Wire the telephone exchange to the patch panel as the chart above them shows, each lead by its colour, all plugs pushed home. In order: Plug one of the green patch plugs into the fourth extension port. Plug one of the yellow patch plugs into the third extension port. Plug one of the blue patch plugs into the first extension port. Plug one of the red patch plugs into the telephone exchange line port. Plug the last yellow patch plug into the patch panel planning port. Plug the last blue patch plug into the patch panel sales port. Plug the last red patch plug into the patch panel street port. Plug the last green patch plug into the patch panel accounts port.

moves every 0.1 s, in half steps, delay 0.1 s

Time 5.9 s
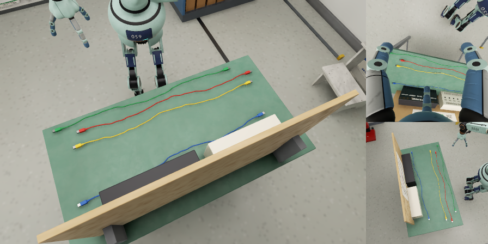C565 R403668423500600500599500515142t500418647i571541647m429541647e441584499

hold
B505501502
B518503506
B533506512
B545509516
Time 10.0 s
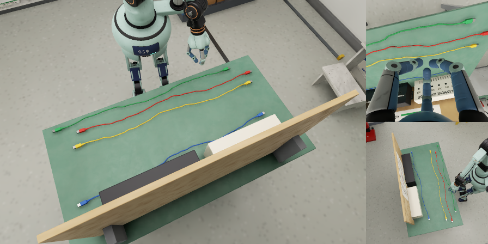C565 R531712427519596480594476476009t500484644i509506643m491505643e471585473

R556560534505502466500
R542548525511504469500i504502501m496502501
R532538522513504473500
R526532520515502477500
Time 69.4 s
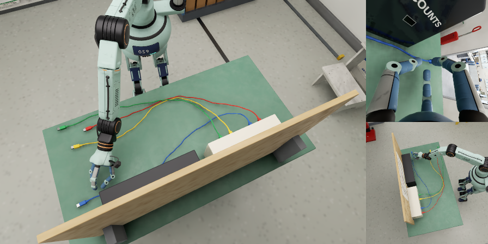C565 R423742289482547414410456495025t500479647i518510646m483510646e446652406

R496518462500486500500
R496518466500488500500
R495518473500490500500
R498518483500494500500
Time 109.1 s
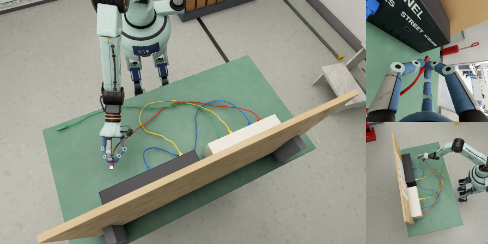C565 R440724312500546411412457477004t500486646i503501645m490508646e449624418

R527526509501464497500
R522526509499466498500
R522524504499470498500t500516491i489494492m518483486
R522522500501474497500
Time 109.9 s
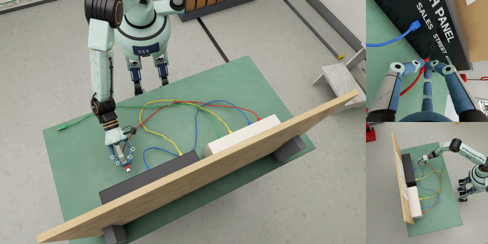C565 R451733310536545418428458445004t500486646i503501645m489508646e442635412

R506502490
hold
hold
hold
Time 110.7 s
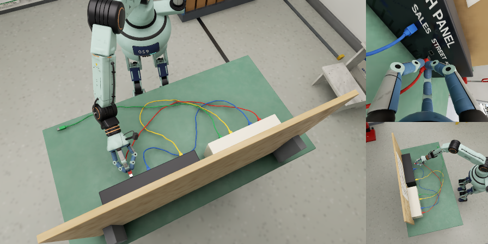C565 R454733305536544418427459446005t500486646i503501645m489508646e443638411

R507500487
R507500487499502498500m512485490
R505500488
R504500491
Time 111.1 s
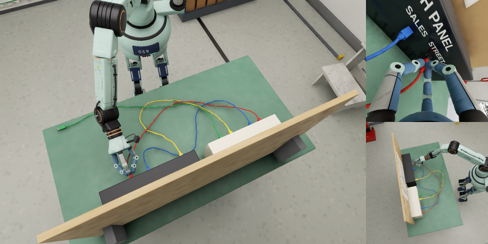C565 R455733302536542417425460447005t500485646i503501645m489508646e444641410

R504500491
R504500491
Rt501514492m513485489
Rt501516492i493496496m515484488
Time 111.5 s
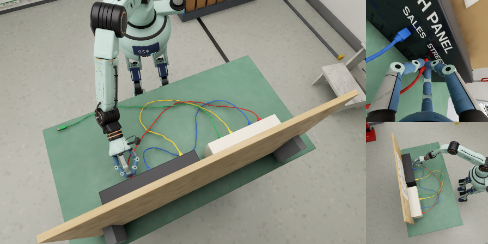C565 R456733300536543417425460447005t500485646i503501645m489507646e445642409

Rt501517490i491495494m517483486
Rt501518490i490495494m518482486
R502500495t501521488i487493491m521481482
R503502489t501523486i484491488m524479479
R508502485m525479478
R509504482
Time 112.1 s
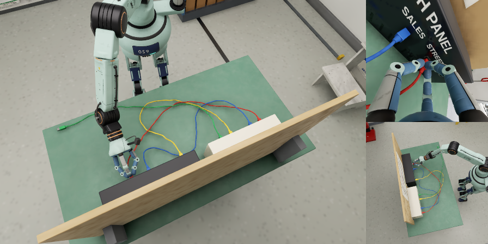C565 R456733300536542417425460447004t500486646i502501644m489507646e445642409

R510504479
hold
Rt500520489i479488482m526484481
R506504490
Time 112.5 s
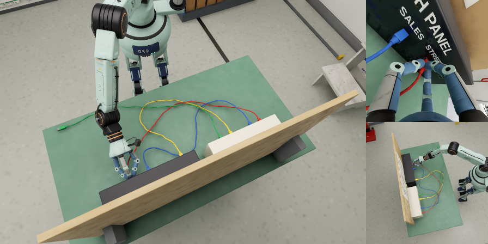C565 R456733299536543417425460447003t500486645i502501644m489507646e445643409

R504502494
R503502496
R503502496
R503502496
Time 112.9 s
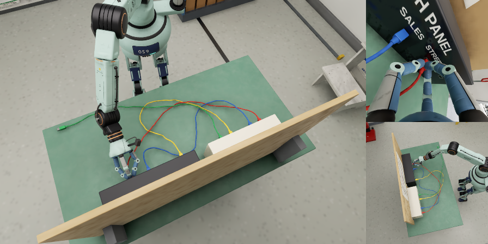C565 R457733299536542417425460447003t500486645i502501644m489508646e445643409

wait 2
Rt500511495i489494492m514491492
Rt500501500i499500500m501500500
Rt500498500i502501500m498501500
Rt500496500i504502500m497502500
Rt500493500i513507501m495502500
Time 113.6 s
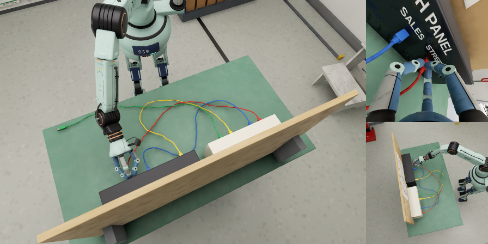C565 R457733299536542417425460447006t500485646i502501644m488509647e445643409

Rt500492500i515509502m494501500
Rt500497500i511507502m496500500
Rt500501501
R497500504501500502500i502501501
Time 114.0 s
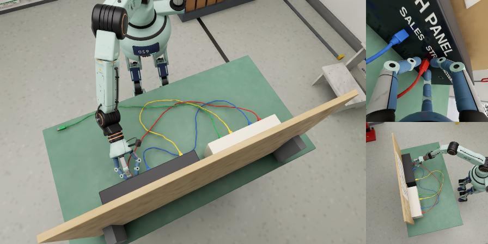C565 R457733298536542417425460447025t500477646i515509645m483511647e445643409

R493500513501498502500
R492500515500496504500
R492500511502496508500
R496500505502494508500
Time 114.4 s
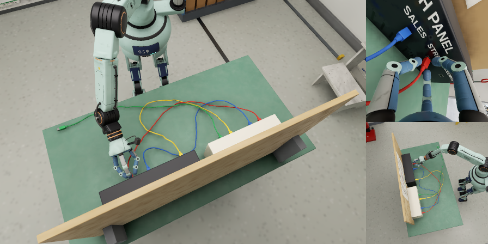C565 R456733301536543418427458446025t500479647i517510646m482510647e445641409

R497500504501494506500
R499500503502498504500
hold
hold
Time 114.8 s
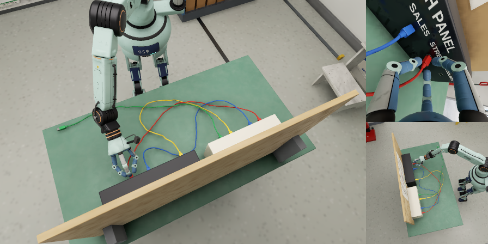C565 R455733302537546419431456443025t500479647i517510646m482510647e444640410

R500500500
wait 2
R500500500501498502500
Rt500506500i496498500m504498500
hold
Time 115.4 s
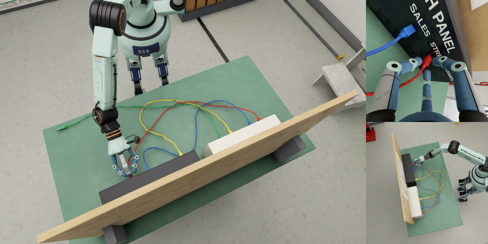C565 R455734302537547420431456443025t500479647i517510646m482510647e444640410

Rt500506500i496498500m504497500
Rt500506500i496497500m505497500
Rt500506500i496497500
Rt500501500i496497500m505497500
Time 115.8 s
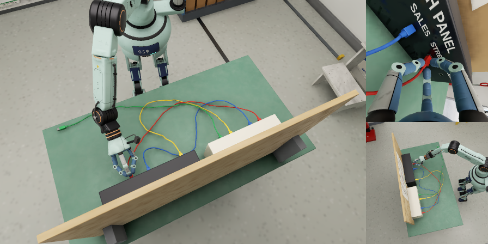C565 R455733302537547420431456442013t500486647i513508647m487508647e444640410

Rt500499499i495498500m505497500
Ri495498500m501500499
Ri495498500
Rm502499499
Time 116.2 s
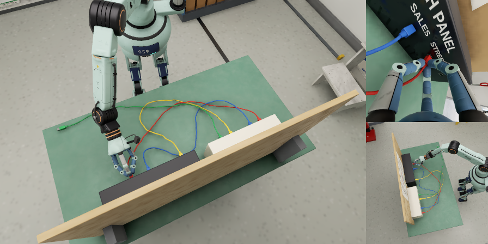C565 R455733302537547420431456442007t500486647i508505647m490506647e444640410

Rt500504498i497498497m507496497
Rt500507497i495496495m510494495
R502500499t500505498i496498497m507496497
R504500495t500505498m507495496
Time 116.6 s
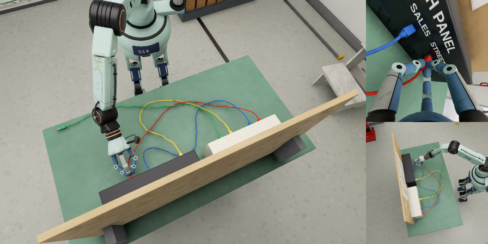C565 R455734302537547420431456442003t500487646i504502645m491506647e444640410

R508498489i497499499m508495496
R511498481t500505498
R512500480
R511502483i498499499
